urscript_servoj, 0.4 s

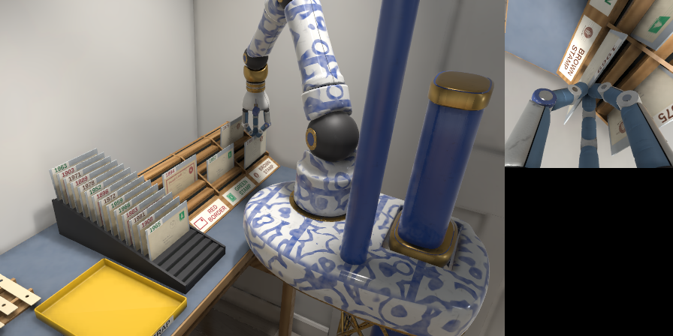R joints 39 32 -1 103 -3 43 -37, 414 -311 149, -1 -6 -100, 100 0 -1, 0, tips 0 -10 146, 5 4 146, -6 4 146. Torso joints 580. Base. Camera -192 815 704, 42 -77 -47, -87 -49 3
servoj([0.6783, 0.5632, -0.0180, 1.8019, -0.0610, 0.7462, -0.6479])
rq_move(255)
set_thumb([0.000, -0.010, 0.146])
set_index([0.005, 0.004, 0.146])
set_middle([-0.006, 0.004, 0.146])
set_torso([0.580])
set_base([0.000, 0.000, 0.0000])

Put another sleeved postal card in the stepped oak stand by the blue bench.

servoj([0.7641, 0.5978, 0.0381, 1.7865, 0.0056, 0.7178, -0.7434])
set_thumb([0.000, -0.002, 0.142])
set_index([-0.005, -0.003, 0.139])
set_middle([0.004, -0.002, 0.139])
set_base([0.000, 0.000, 0.0004])
